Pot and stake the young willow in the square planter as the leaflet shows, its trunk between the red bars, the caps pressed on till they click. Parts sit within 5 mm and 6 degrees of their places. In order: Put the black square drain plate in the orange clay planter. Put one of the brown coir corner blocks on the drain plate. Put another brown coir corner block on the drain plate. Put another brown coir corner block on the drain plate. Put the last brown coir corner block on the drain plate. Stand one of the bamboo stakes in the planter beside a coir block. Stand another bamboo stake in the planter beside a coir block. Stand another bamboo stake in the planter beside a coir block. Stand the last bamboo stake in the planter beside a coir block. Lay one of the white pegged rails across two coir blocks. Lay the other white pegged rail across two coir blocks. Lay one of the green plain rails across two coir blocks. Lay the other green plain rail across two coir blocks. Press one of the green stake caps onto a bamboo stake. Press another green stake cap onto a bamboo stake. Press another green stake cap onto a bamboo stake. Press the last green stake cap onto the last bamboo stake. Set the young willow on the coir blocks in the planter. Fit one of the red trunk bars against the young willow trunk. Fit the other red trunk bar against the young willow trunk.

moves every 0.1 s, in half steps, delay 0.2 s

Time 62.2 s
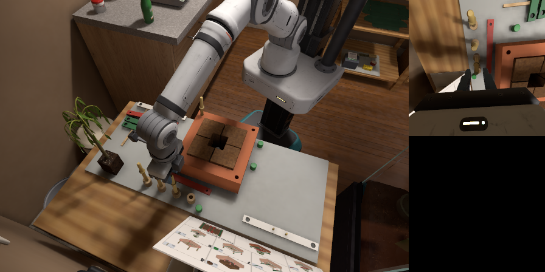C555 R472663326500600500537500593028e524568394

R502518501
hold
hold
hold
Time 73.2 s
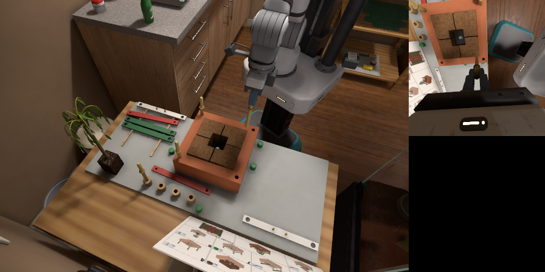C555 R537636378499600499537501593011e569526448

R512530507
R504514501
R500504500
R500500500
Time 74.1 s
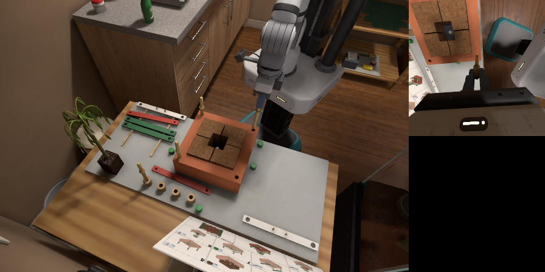C555 R541643380500600499537501593011e569526447

R500518500
R500520500
R500524500
R500532500
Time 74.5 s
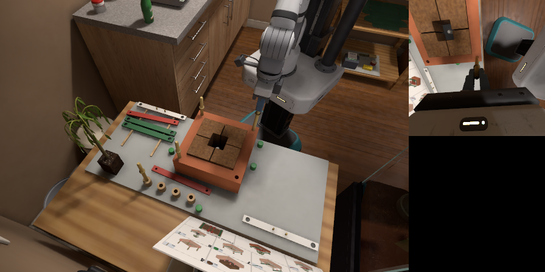C555 R541647380500600499537501593011e568527444

R500542500
R500546500
R500542500
R500528500
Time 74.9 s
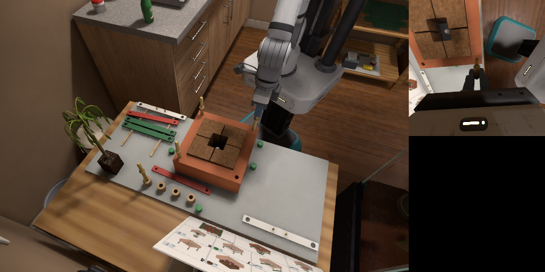C555 R541655380500600500537500593011e565528438

R500518500
hold
hold
R500506500
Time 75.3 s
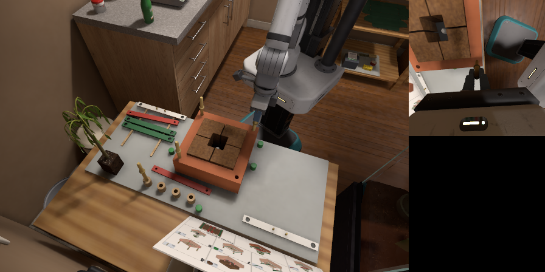C555 R541659380500600499537501593011e564529435

hold
R500506500498500499510
R500504500
R500498500
R500482500
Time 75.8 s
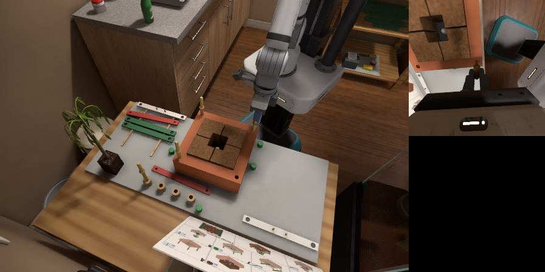C555 R541659380500600499537501593013e564529435

R497464500500502500507
R485440493500506500500
R468424485500510500500
R441426474500518500500
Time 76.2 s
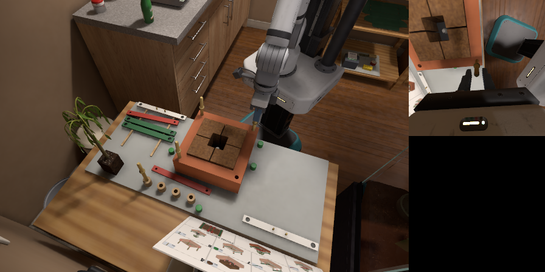C555 R541654380500600499538501593028e565528440

R422442463503524500500
R404462454503530500500
R398478452500532500500
R398490452499534502500
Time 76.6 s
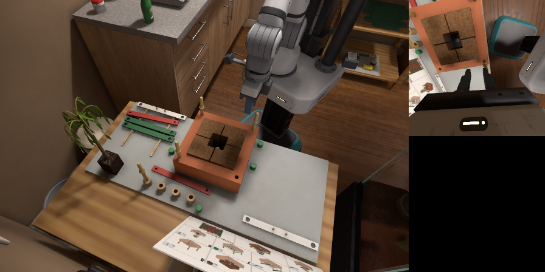C555 R528640374501600500550500586028e562528439

R398498452500532503500
R396506451502532501500
R396510451500534500500
R396512451499534502500
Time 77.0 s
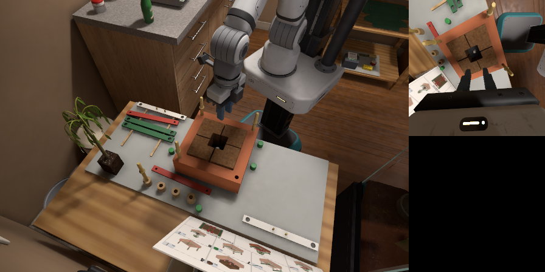C555 R504639363500600500571500570028e551533427

R398514452499532502500
R398516452499532502500
R398518452502532501500
R398520452502532501500
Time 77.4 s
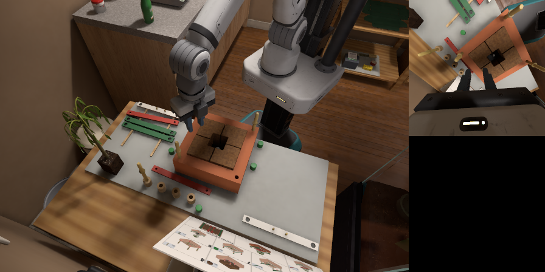C555 R485641354501600500584500554028e537543416

R399522450499532502500
R400526452499532502500
R405530455499530502500
R419534461499526502500
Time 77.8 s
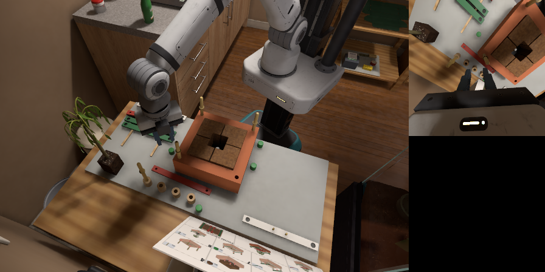C555 R463645344500600500595500533028e522558406

R437536470499520502500
R461532482500512500500
R482524491500506500500
R495512496
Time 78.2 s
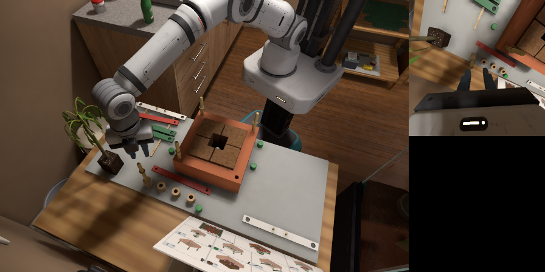C555 R447652337500600500599500516028e512574399

hold
hold
hold
hold
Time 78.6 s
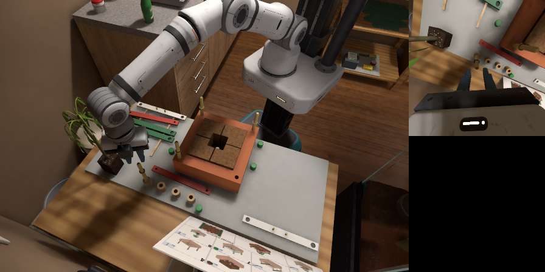C555 R446655336500600500599500514028e511576398

R500508500
R500520500499500502500
R500536500
R500544500
R500542500
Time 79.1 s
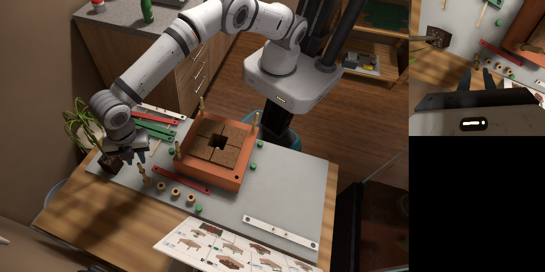C555 R446658336500600500599500514028e511576398

R500534500
R500522500
R500516500
R500508500
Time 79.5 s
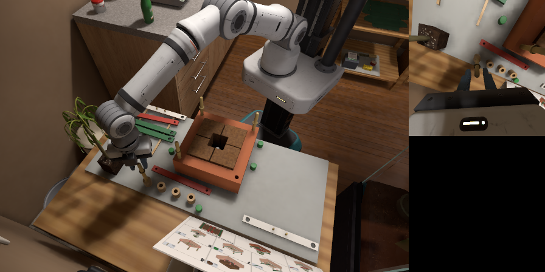C555 R446666336500600500599500515028e510579397

hold
hold
R502500501500500500472
hold
hold
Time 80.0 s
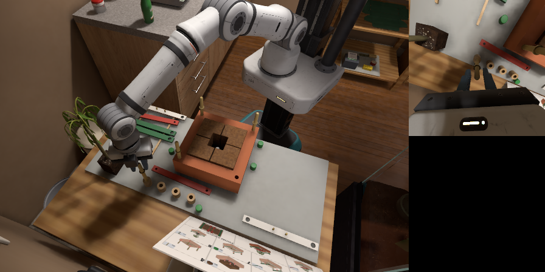C555 R446667336500600500599500515023e510579397

R500498500
hold
hold
R500500500
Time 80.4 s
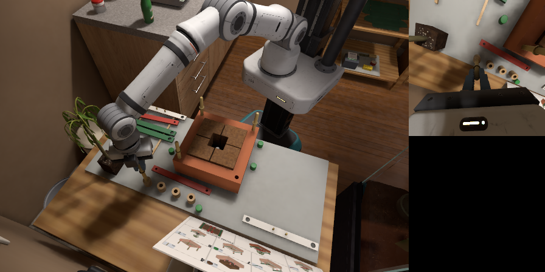C555 R446667336500600500599500515011e510579397

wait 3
R500484500
R500468500
R504446501
R513436500
R542432498
